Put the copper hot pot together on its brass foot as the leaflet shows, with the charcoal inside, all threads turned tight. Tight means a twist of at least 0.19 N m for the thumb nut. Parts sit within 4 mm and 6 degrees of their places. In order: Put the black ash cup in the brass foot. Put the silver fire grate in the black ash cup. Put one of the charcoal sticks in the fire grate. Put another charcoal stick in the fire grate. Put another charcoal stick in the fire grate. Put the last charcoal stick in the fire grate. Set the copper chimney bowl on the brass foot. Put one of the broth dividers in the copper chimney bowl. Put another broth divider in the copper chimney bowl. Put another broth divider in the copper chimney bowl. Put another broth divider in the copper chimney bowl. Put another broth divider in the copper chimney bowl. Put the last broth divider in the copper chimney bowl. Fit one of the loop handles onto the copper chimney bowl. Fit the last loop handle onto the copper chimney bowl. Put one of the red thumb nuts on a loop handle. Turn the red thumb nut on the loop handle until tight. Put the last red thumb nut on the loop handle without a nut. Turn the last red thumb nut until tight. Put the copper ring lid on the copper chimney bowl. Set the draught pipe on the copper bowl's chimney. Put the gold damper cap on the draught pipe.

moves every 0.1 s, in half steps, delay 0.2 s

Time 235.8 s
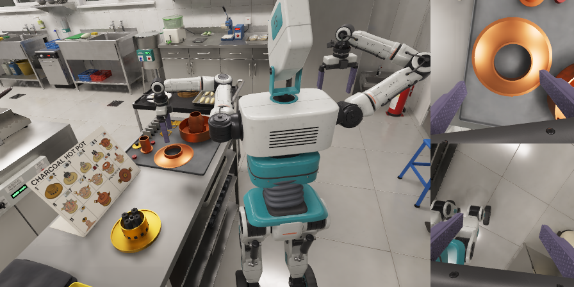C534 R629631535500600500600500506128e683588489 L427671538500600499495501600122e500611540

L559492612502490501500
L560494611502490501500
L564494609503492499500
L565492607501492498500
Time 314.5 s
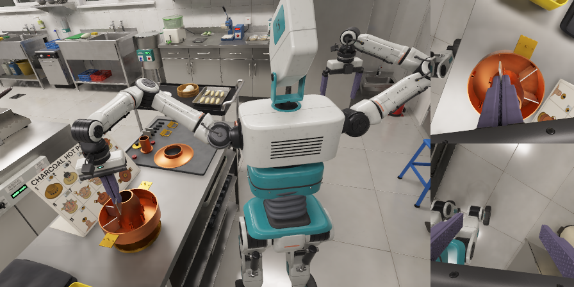C534 R627631520500600501600500506128e682587474 L409646399500600500404500472002e430585472

hold
hold
hold
hold
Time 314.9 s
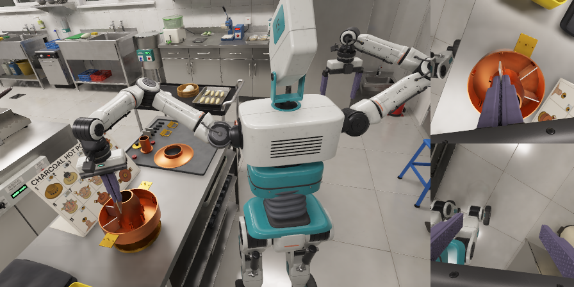C534 R628631521500600500600500506128e682588474 L408646401500600500404500473002e430585473

L501514496
L501528491
L500538493
L498542499
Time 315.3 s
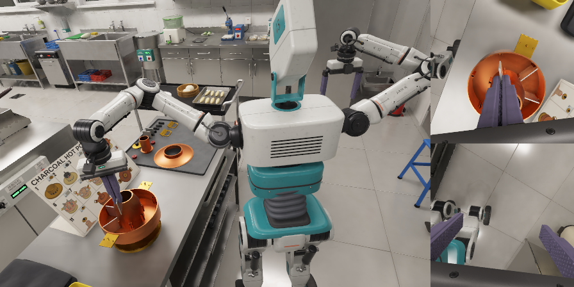C534 R628631521500600500600500506128e682588474 L409648400500600500404500473002e430585472

L499544502
L500544500
L500542500
L501542503
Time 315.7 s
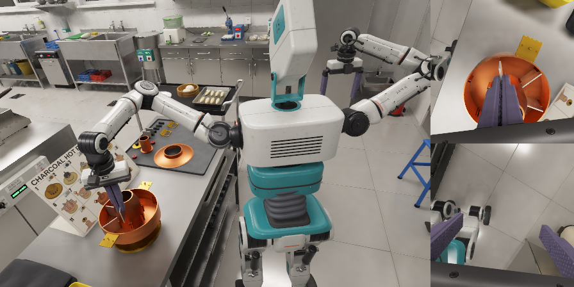C534 R628631521500600500600500506128e682588474 L409657400500600500404500473002e429587472

L501538503
L499532502
L500518500
L500504500
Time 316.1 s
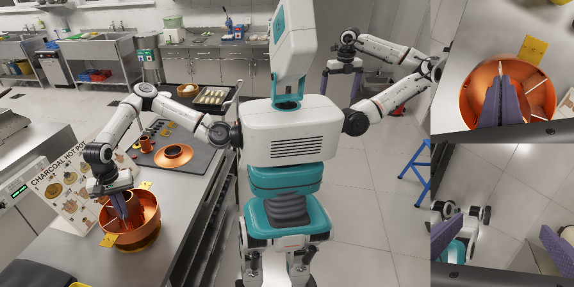C534 R628631521500600500600500506128e682588474 L409666400500600500404500473002e428589472

hold
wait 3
L501500503
hold
hold
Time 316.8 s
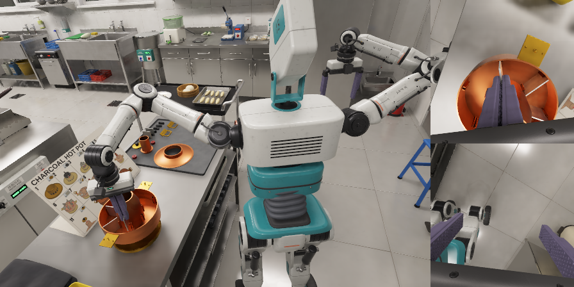C534 R628631520500600500600500506128e682588474 L408667400500600500404500473002e428589472

hold
L499502502
L498506503
L498510503
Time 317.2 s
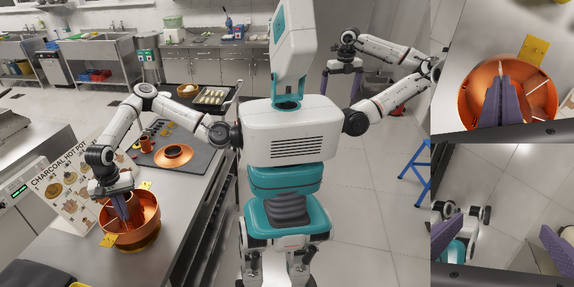C534 R628631520500600500600500506128e682588474 L409667400500600500404500473002e428589472

L501510503
L502510501
L500510500
L500512500
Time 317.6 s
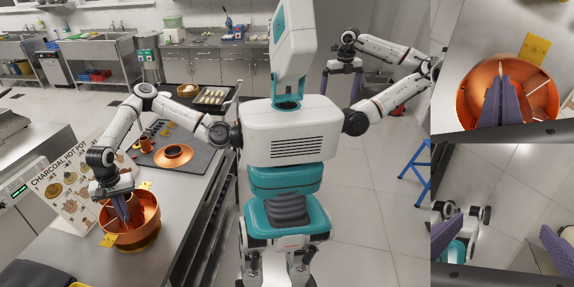C534 R628631520500600500600500506128e682588474 L408669401500600500404500473002e428589473

L500512500
L500510500
L500510500
L500512500
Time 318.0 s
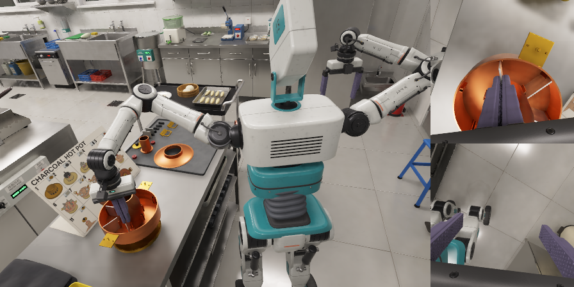C534 R628631520500600500600500506128e682588474 L408672401500600500404500473002e428590472

L500512500
L500510500
L500510500
L500510500
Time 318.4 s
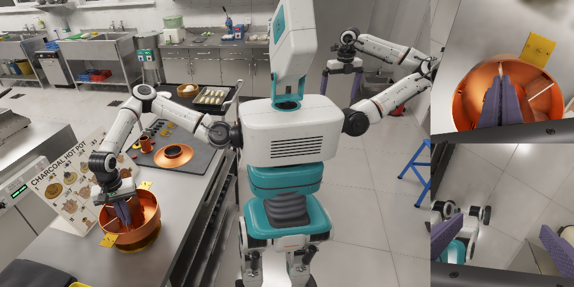C534 R628631520500600500600500506128e682588474 L408674401500600500404500473002e427590472

L500512500
L500512500
L500512500
L500510500
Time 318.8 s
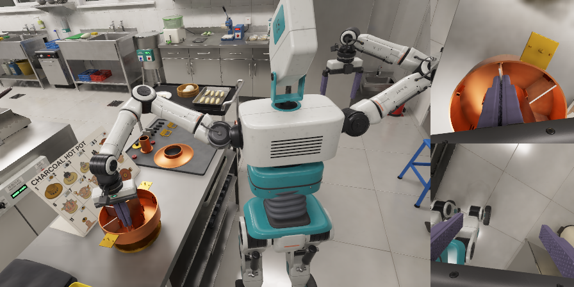C534 R628631520500600500600500506128e682588474 L408677401500600500404500473002e427591472

L500510500
L500510500
L500512500
L500512500
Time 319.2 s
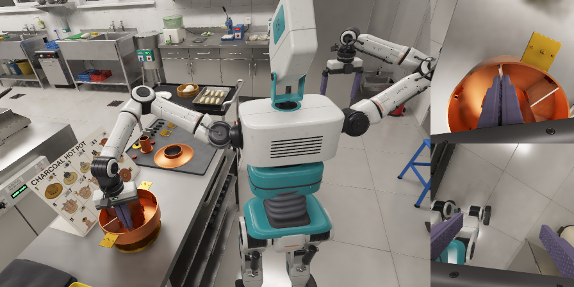C534 R628631520500600500600500506128e682588474 L408679401500600500404500473002e426591471

L500510500
L500510500
L500508500
hold
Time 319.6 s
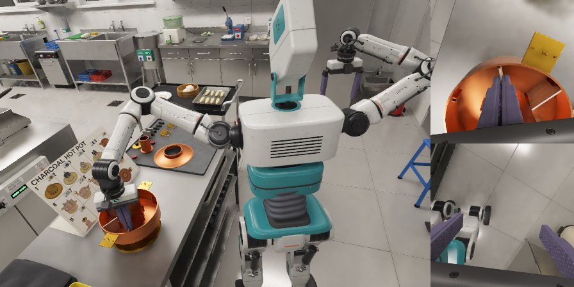C534 R628631520500600500600500506128e682588474 L408682401500600500404500473002e426592471

L500502500
hold
hold
L500502500500500500511
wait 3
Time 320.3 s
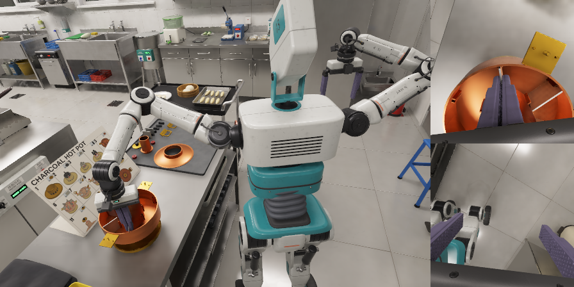C534 R628631521500600500600500506128e682588474 L408682401500600500404500473002e426592470

hold
hold
L500482500
L500460500
L500436500
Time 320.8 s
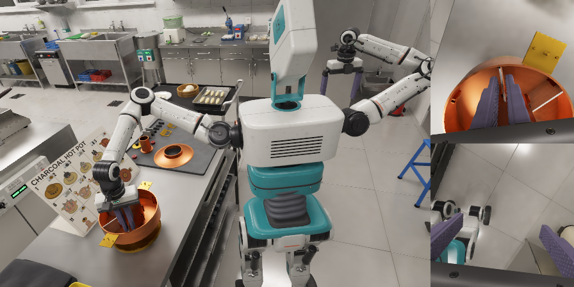C534 R628631520500600500600500506128e682588474 L408683401500600500404500473013e426592470

L500420500501500498505
L500414500
L500418500
L500434500
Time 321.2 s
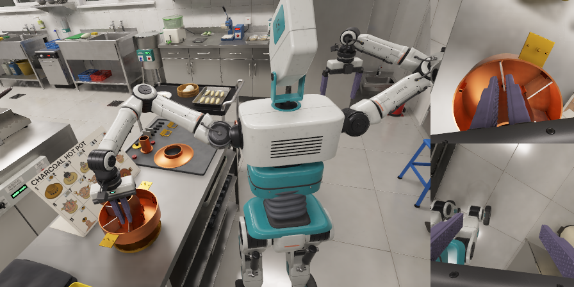C534 R628631521500600500600500506128e682588474 L408670401500600500404500473013e428590472

L500454500500500500500
L500478500
L500494500
L500500500
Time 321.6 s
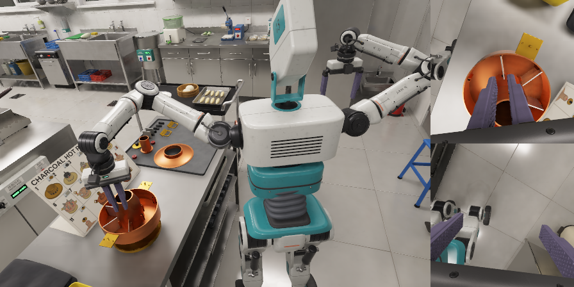C534 R628631520500600500600500506128e682588474 L408655401500600500404500473018e429587473

hold
B501500499
B508500494
B519500486
B533499476
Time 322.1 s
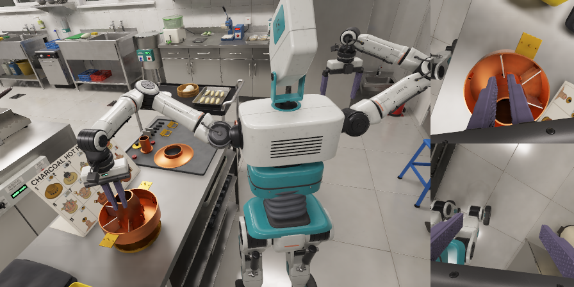C534 R628631520500600500600500506128e682588474 L408654401500600500404500473018e429587473

R501502506 L500498507 B544499466
B553498459
B559498455
B562497453
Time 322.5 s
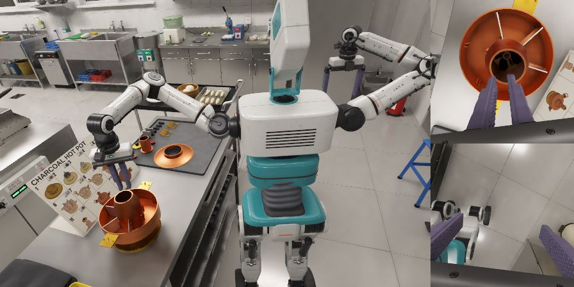C534 R633631528500600501600500499128e684588478 L405655424500600500402500479018e431587494

L501500503 B561497454
B557498457
B550498462
B540498469
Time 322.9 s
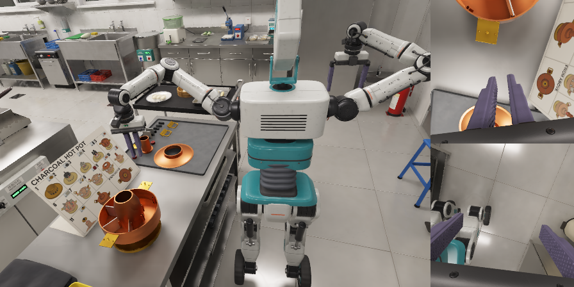C534 R646631545500600500599500483128e688588486 L405654478500600500400500495018e441587538

B528499478
L499500494 B515500488
L497502493
hold
